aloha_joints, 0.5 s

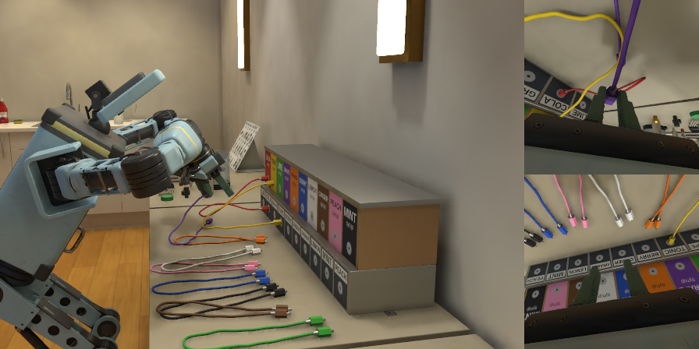R joints 137 55 -84 127 -107 88 -109, 521 -226 221, 58 0 -82, 0 100 0, 38. L joints 142 31 -106 119 77 -97 130, 501 175 126, 37 36 -85, -69 72 0, 19. Torso joints 309. Base. Camera 296 -1735 557, 21 96 -19, 98 -21 -1
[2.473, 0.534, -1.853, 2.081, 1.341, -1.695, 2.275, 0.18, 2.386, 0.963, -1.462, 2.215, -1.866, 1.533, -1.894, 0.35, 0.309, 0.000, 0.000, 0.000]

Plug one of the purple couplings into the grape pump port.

[2.462, 0.457, -1.766, 1.777, 1.284, -1.538, 1.735, 0.00, 2.385, 0.964, -1.462, 2.215, -1.867, 1.532, -1.894, 0.35, 0.310, 0.000, 0.000, 0.000]
